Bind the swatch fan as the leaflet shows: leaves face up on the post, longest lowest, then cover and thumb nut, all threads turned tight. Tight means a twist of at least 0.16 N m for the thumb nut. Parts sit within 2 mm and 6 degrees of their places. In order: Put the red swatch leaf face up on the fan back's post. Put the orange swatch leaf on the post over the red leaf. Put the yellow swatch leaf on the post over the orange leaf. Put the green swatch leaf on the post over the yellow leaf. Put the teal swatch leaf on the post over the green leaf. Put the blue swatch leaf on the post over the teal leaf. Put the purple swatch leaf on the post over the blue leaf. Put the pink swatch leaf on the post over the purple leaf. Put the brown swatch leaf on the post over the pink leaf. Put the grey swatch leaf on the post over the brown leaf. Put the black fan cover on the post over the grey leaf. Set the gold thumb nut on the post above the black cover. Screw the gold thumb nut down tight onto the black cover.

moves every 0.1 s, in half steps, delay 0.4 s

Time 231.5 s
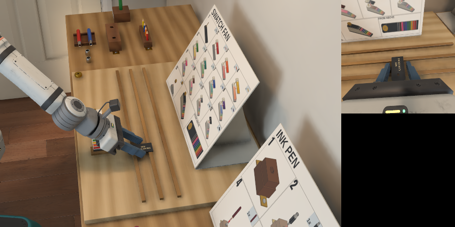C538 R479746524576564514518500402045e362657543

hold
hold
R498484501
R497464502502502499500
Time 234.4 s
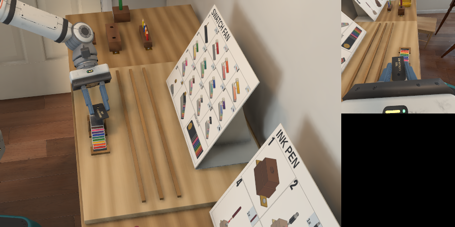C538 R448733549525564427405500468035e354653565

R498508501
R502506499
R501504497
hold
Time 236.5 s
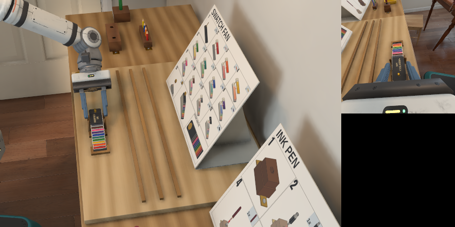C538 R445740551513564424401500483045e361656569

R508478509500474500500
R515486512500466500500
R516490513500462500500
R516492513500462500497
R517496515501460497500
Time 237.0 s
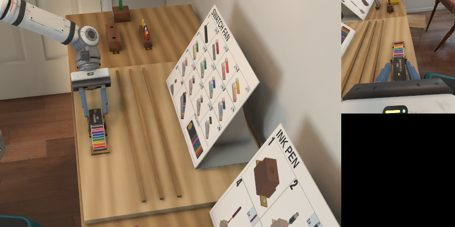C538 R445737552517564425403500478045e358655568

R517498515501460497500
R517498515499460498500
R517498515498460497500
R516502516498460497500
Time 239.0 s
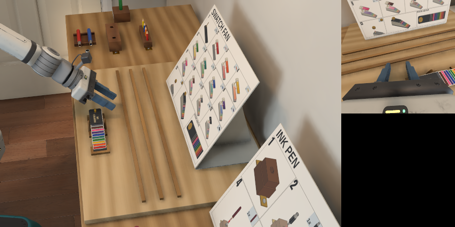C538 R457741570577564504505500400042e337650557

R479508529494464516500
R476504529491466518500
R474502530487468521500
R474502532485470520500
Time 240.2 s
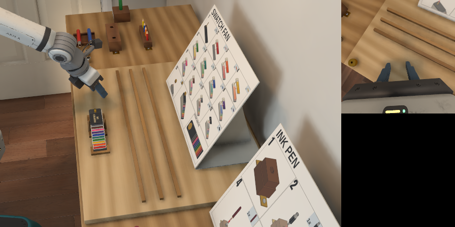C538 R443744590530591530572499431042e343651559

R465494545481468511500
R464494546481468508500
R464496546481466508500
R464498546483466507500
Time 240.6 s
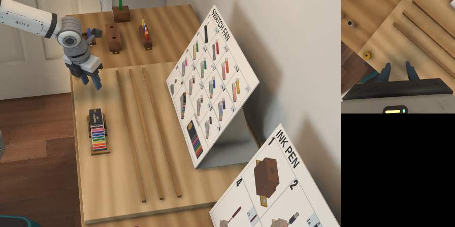C538 R437743598515596523585499447042e346651561

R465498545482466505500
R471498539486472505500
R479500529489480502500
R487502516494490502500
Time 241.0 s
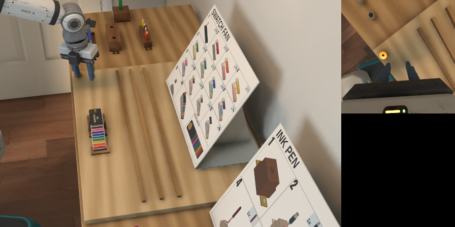C538 R430742608505599511595499469042e347652566

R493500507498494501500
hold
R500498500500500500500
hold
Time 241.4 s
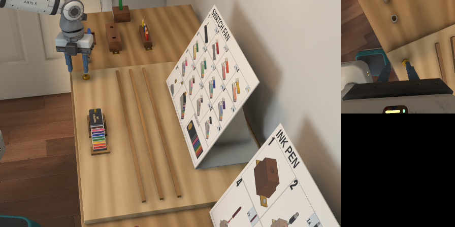C538 R424742616501600501599500488042e349653570

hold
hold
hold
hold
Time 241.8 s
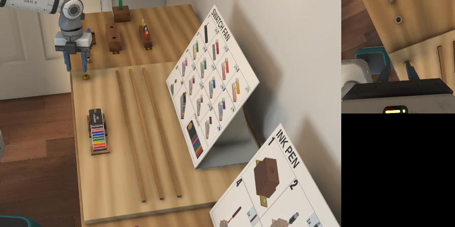C538 R423742617500600500600500491042e349653570

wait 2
R515500494
R531502486
R538502484
R530502487
R517500493
R508500494
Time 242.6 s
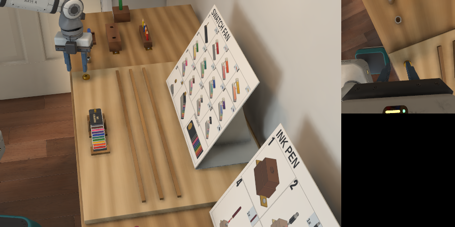C538 R425742616500600500600500491042e351653571

hold
hold
hold
R500510500
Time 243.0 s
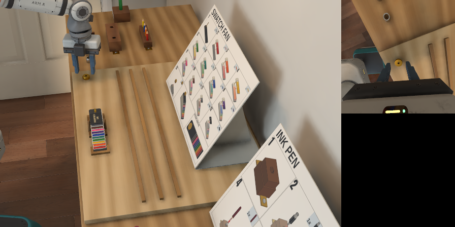C538 R430743614500600500600500491042e353654571

R500520500
R500524500
R500520500
R500514500
R500508500
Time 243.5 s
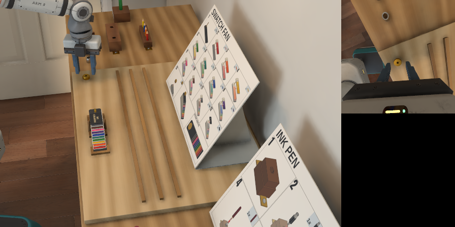C538 R431743613500600500600500491042e354654571

hold
hold
R500500500500500500472
hold
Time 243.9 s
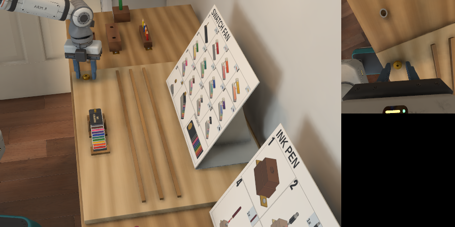C538 R431748614500600500600500491042e355655572

hold
hold
hold
hold
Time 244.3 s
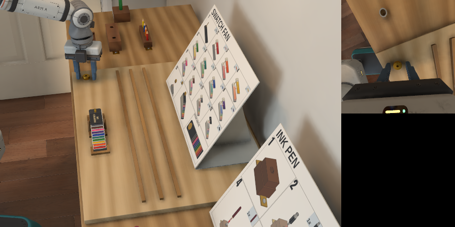C538 R431748613500600500600500491033e355655572

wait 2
R499482498
R500464493500496500500
R506458467500482500500
R513464438500468500500
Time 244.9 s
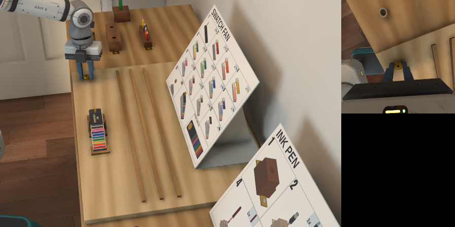C538 R431748613500600500600500491023e355655572

R516472421500462500500
R515476419500462500500
R516482421498462501500
R518484420498462501500
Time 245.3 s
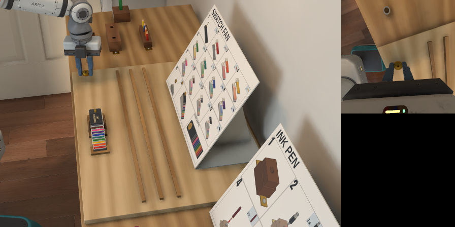C538 R432741607500600500600500503023e352653569

R517484418499460498500
R515484419499460498500
R515484419500462500500
R518486420500462500500
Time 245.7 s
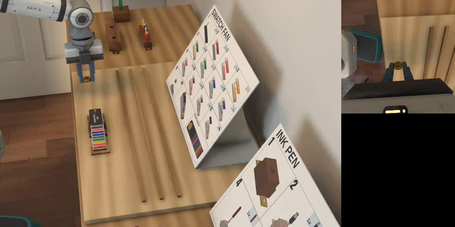C538 R435737592500600500596500527023e350652565

R517486418500460500500
R514486421497462499500
R512488436497470499500
R509492453500470500500
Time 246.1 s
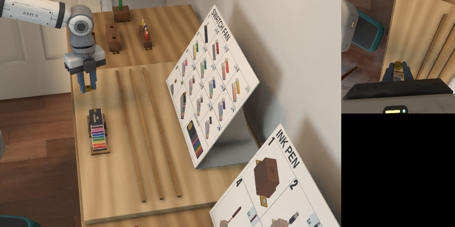C538 R439733573500600501583500556023e350652559

R505494475500442500500
R502498492499410498500
R501500502499392498500
R500500500500388500500
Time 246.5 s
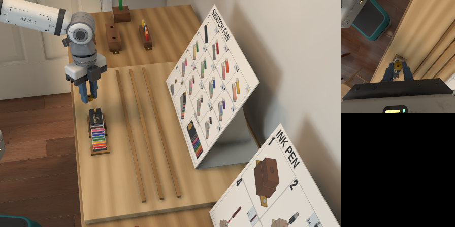C538 R441731561500600500569500572023e350652557

R500498500500386500500
R500498500500386500500
R500498500500388500500
R500500500500388500500
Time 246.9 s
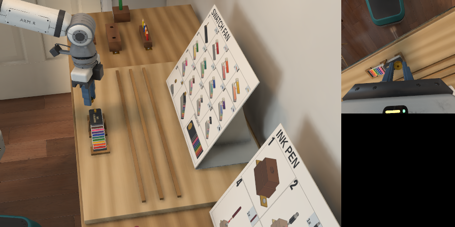C538 R441731559500600500512500599023e350652556

R500500500499386498500
R498500501499386498500
R500500500500388500500
R500500500500388500500
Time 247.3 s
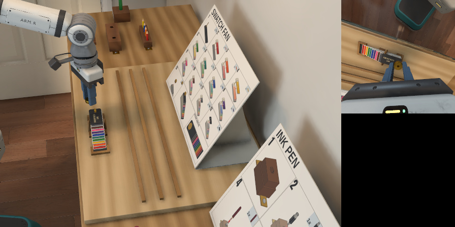C538 R441731558500600500429500570023e351652556

R500500500500388500500
R498498501500386500500
R500498500500386500500
R500500500500388500500
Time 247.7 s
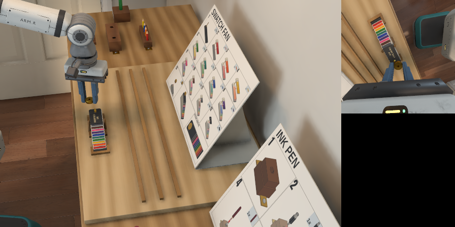C538 R441731558500600500400500496023e351652556

R500500500500388500500
R500500500502394499500
R500498500502428499500
R500498500500466500500
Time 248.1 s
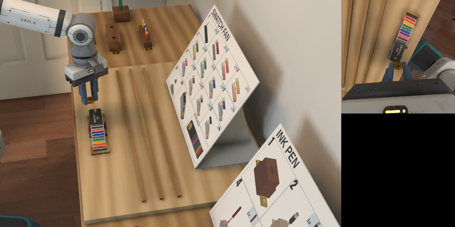C538 R441731559500600500427500431023e351652556

hold
R500500500500498500500
hold
hold
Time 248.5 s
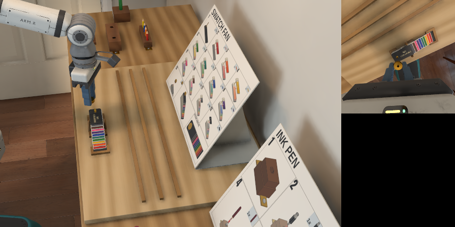C538 R441731559500600500482500402023e351652556

hold
R507510500
R514520500
R516526499
R509522499
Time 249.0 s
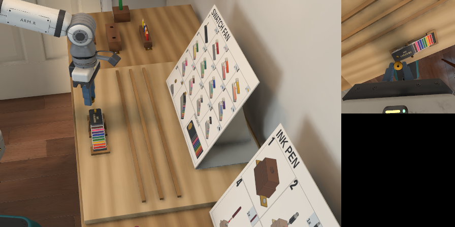C538 R441731559500600500483500401023e351652556

R504514499
R500510500
R500508500
R500508500
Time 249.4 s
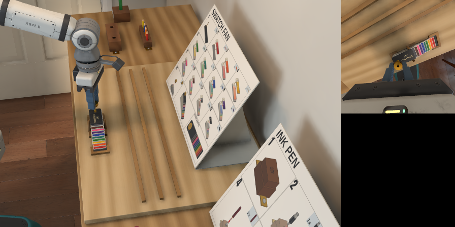C538 R444735558500600500483500401023e354653556

R500508500
R500508500
R500506500
R500504500
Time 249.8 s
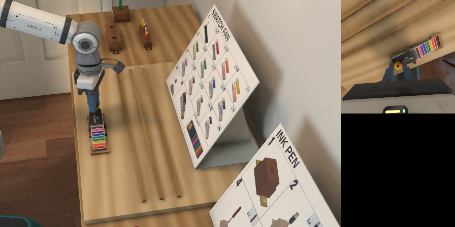C538 R444737558500600500483500401023e354653556

hold
hold
R500502500500542500500
R500502500500586500500
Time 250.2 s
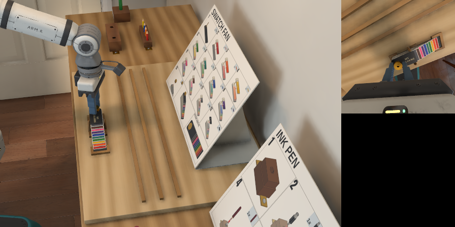C538 R444739558500600500483500401023e355653556

R499502498500608500500
R499502498500610500500
R499502498500610500500
R499502498501610502500
R499502498501610502500
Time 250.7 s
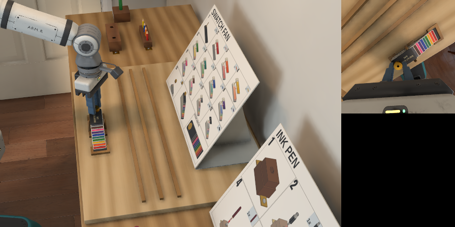C538 R444739559500600500455500410023e355653556

R499502498499610503500
R499502498498610501500
R499500498498610501500
R497500499500610500500
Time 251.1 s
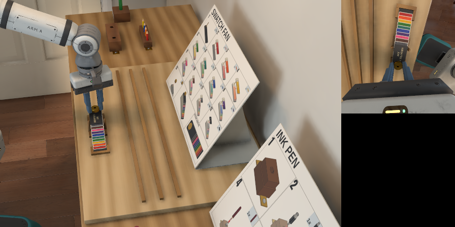C538 R444739559501600500402501478023e355653556

R497500499501610502500
R497500499501610502500
R497502499501610502500
R497500499501608502500
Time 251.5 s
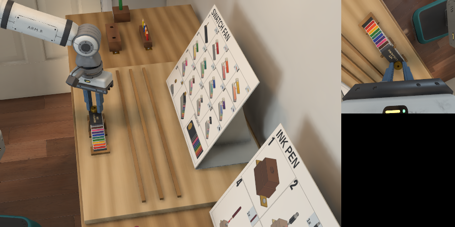C538 R444739558500600500411500545023e355653556

R498500501499608503500
R498502501499610503500
R498500501501610502500
R497500502500610500500
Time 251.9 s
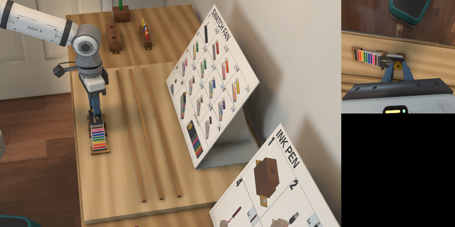C538 R444739558501600500479500598023e355653556

R497500502500608500500
R498500501500608500500
R498500501501610502500
R498500501501610502500
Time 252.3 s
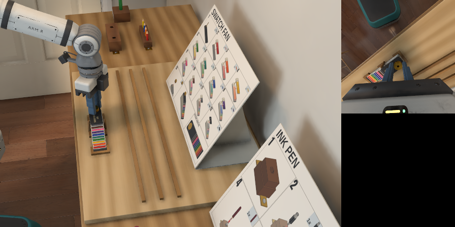C538 R444739558500600500554500584023e355653556

R498500501500608500500
R498500501500608500500
R498500501500610500500
R500500500500610500500
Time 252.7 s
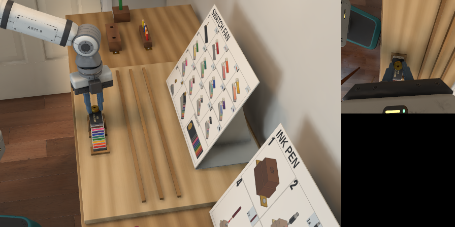C538 R444739558500600500595500530023e355653556

R500500500500610500500
R500500500501608502500
R500500500500602500510
R500500500500566500507
